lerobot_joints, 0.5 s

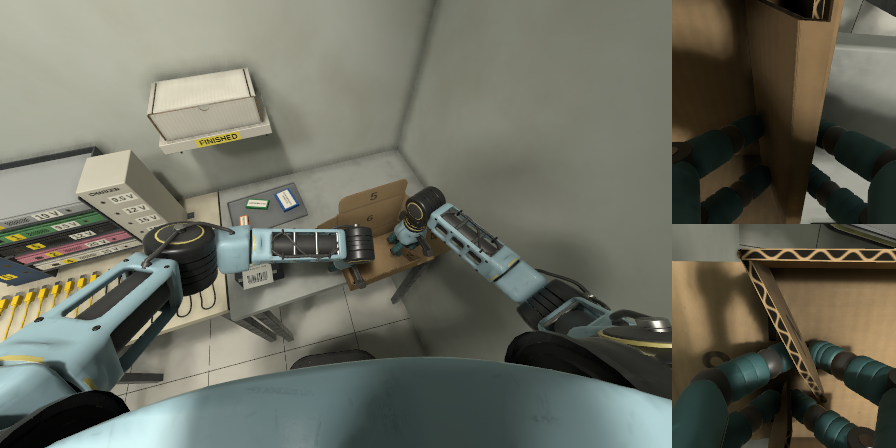R joints 17 36 -34 93 39 -86 -77, 437 -254 814, 2 1 -100, -27 96 0, 0, tips 21 6 125, 19 22 127, -19 7 128, -19 -9 128. L joints 60 0 -102 80 42 -79 17, 409 -61 836, 32 8 -95, -26 97 0, 21, tips 19 18 129, 19 -19 130, -19 -15 129, -19 17 129. Torso joints 794. Base. Head -7 57. Camera 118 -9 1481, 54 -6 -84, -12 -99 0
{"right_j1.pos": 16.8, "right_j2.pos": 36.3, "right_j3.pos": -34.2, "right_j4.pos": 92.8, "right_j5.pos": 39.0, "right_j6.pos": -86.3, "right_j7.pos": -76.9, "right_grip.pos": 0, "right_thumb_x.pos": 20.5, "right_thumb_y.pos": 5.7, "right_thumb_z.pos": 125.2, "right_index_x.pos": 18.6, "right_index_y.pos": 22.0, "right_index_z.pos": 126.9, "right_middle_x.pos": -18.6, "right_middle_y.pos": 6.8, "right_middle_z.pos": 127.7, "right_ring_x.pos": -18.6, "right_ring_y.pos": -8.5, "right_ring_z.pos": 127.6, "left_j1.pos": 59.7, "left_j2.pos": 0.0, "left_j3.pos": -102.5, "left_j4.pos": 80.2, "left_j5.pos": 42.1, "left_j6.pos": -79.1, "left_j7.pos": 17.2, "left_grip.pos": 18, "left_thumb_x.pos": 18.5, "left_thumb_y.pos": 17.7, "left_thumb_z.pos": 129.2, "left_index_x.pos": 18.6, "left_index_y.pos": -19.1, "left_index_z.pos": 129.8, "left_middle_x.pos": -18.6, "left_middle_y.pos": -15.3, "left_middle_z.pos": 128.7, "left_ring_x.pos": -18.6, "left_ring_y.pos": 17.0, "left_ring_z.pos": 129.4, "t1.pos": 794.2, "forward.pos": 0.0, "left.pos": 0.0, "turn_left.pos": 0.0, "pan.pos": -6.7, "tilt.pos": 57.4}

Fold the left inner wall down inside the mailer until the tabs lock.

{"right_j1.pos": 16.5, "right_j2.pos": 35.7, "right_j3.pos": -34.9, "right_j4.pos": 91.5, "right_j5.pos": 37.9, "right_j6.pos": -85.1, "right_j7.pos": -76.8, "right_grip.pos": 0, "right_thumb_x.pos": 21.6, "right_thumb_y.pos": 9.6, "right_thumb_z.pos": 123.3, "right_index_x.pos": 18.6, "right_index_y.pos": 18.3, "right_index_z.pos": 127.2, "right_middle_x.pos": -18.6, "right_middle_y.pos": 3.6, "right_middle_z.pos": 126.9, "right_ring_x.pos": -18.6, "right_ring_y.pos": -5.5, "right_ring_z.pos": 127.0, "left_j1.pos": 60.0, "left_j2.pos": 0.1, "left_j3.pos": -104.3, "left_j4.pos": 82.2, "left_j5.pos": 39.0, "left_j6.pos": -80.7, "left_j7.pos": 20.1, "left_grip.pos": 3, "left_thumb_x.pos": 18.5, "left_thumb_y.pos": 9.8, "left_thumb_z.pos": 127.3, "left_index_x.pos": 18.6, "left_index_y.pos": -1.0, "left_index_z.pos": 123.0, "left_middle_x.pos": -18.6, "left_middle_y.pos": 0.0, "left_middle_z.pos": 123.3, "left_ring_x.pos": -18.6, "left_ring_y.pos": 2.4, "left_ring_z.pos": 123.6, "t1.pos": 793.4, "forward.pos": 0.1, "left.pos": 0.0, "turn_left.pos": 0.0, "pan.pos": -6.7, "tilt.pos": 57.4}
